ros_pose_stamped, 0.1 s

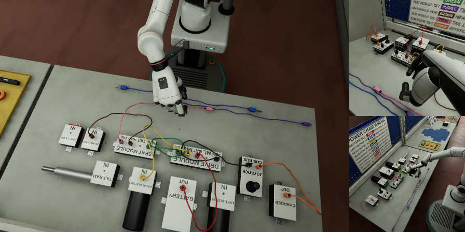R 580 31 976, -7 44 -90, 98 18 0, 11, tips 24 43 154, 25 90 157, 9 62 105, -14 58 94, -30 56 84. Base. Camera 968 47 1790, -37 -6 -93, -18 98 1
pose: {position: {x: 0.5802, y: 0.0313, z: 0.9762}, orientation: {x: -0.625, y: -0.747, z: -0.147, w: 0.173}}
gripper: {position: 0.0114}
thumb: {thumb_x: 0.0243, thumb_y: 0.0432, thumb_z: 0.1545}
index: {index_x: 0.0251, index_y: 0.0901, index_z: 0.1568}
middle: {middle_x: 0.0089, middle_y: 0.0618, middle_z: 0.1052}
ring: {ring_x: -0.0144, ring_y: 0.0576, ring_z: 0.0937}
little: {little_x: -0.0304, little_y: 0.0559, little_z: 0.0844}
base: {forward: 0.0000, left: 0.0000, turn_left: 0.000}

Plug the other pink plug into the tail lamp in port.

pose: {position: {x: 0.5528, y: 0.0698, z: 0.9516}, orientation: {x: -0.621, y: -0.750, z: -0.146, w: 0.174}}
gripper: {position: 0.0111}
thumb: {thumb_x: 0.0251, thumb_y: 0.0432, thumb_z: 0.1547}
index: {index_x: 0.0251, index_y: 0.0898, index_z: 0.1568}
middle: {middle_x: 0.0086, middle_y: 0.0622, middle_z: 0.1047}
ring: {ring_x: -0.0145, ring_y: 0.0576, ring_z: 0.0930}
little: {little_x: -0.0297, little_y: 0.0558, little_z: 0.0842}
base: {forward: -0.0001, left: 0.0000, turn_left: 0.000}
